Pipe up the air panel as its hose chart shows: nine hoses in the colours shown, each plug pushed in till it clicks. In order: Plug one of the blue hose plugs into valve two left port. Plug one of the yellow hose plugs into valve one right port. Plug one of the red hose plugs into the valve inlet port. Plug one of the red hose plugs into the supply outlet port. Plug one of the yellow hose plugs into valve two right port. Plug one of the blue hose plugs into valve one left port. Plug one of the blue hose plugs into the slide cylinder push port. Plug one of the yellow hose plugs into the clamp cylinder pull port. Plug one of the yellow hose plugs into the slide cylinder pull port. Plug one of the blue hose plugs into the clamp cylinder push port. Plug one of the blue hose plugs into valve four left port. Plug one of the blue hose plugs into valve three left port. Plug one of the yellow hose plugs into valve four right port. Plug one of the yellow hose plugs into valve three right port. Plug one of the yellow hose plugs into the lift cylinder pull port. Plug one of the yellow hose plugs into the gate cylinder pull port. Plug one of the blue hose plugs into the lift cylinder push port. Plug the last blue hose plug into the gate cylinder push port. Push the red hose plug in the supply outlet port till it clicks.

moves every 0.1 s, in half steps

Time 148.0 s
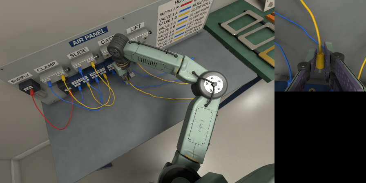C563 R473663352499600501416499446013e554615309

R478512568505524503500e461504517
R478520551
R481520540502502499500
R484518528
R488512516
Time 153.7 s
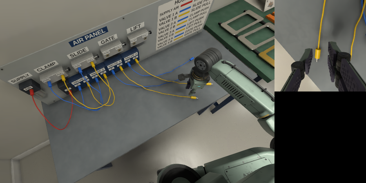C563 R559670332502600501511499599028e603616255

R532508490497522497500
R513504496499510498500
hold
hold
hold
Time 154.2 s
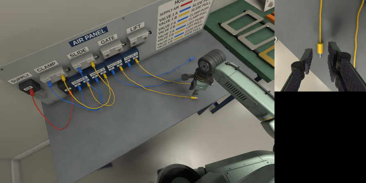C563 R561670331503600500518500598028e603615253

R500514500
R502530499
R503550501
R503560501
R502554499e505520503
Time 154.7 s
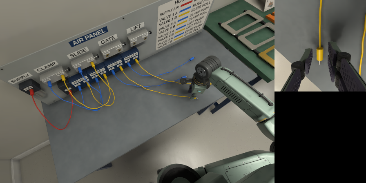C563 R562681331503600499518500598028e605620253

R501544497
R502528499500500500500
R500516500
R500508500
R500502500
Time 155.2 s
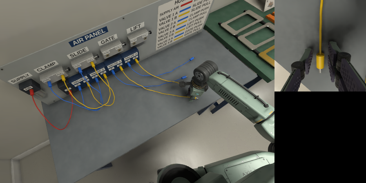C563 R562687331503600499518500598028e606623254

hold
R500498500500500500472
hold
R500500500
hold
hold
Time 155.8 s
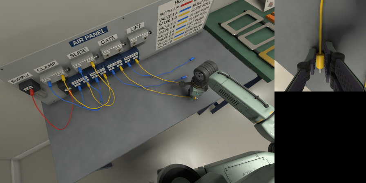C563 R562687331504600499518500598013e606623254

hold
hold
hold
hold
hold
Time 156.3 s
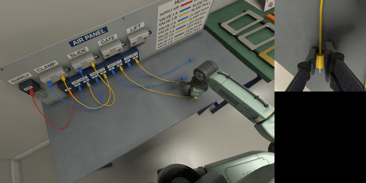C563 R562687331504600499518500598013e606623254

R498490501
R497478503500496500500
R490456509500482500500
R481438519498466501500
R465426530498446501500e481476540
